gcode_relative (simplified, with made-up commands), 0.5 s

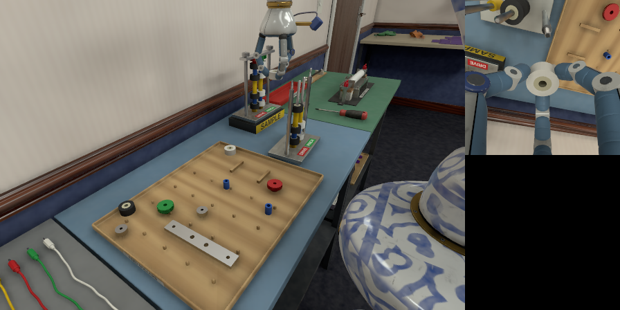R 504 -204 1038, 0 1 -100, 26 96 1, 30, tips 0 -23 146, 21 11 146, -19 11 146. Base. Camera 184 442 1220, 50 -69 -52, -82 -57 -4

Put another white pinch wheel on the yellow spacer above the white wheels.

G91 G1 X-38.1 Y-85.6 Z7.6 A0.5 B0.3 C-7.7 S15.8
